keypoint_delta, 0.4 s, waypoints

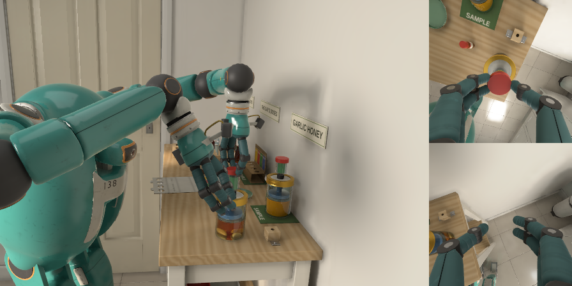R 36 252 596, 55 83 -12, -21 0 -98, 42, tips 0 -30 146, 12 29 147, -12 29 146. L 65 266 842, 1 100 1, 42 1 -91, 33, tips 0 25 145, 12 -25 146, -12 -25 146. Base. Camera 466, 1 23 97, 100 -4 0

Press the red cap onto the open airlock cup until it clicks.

R500500500501500504499500495t500500500i500501500m500500500 L500506500493500513506500487t500478492i500518494m500519494 B500500500
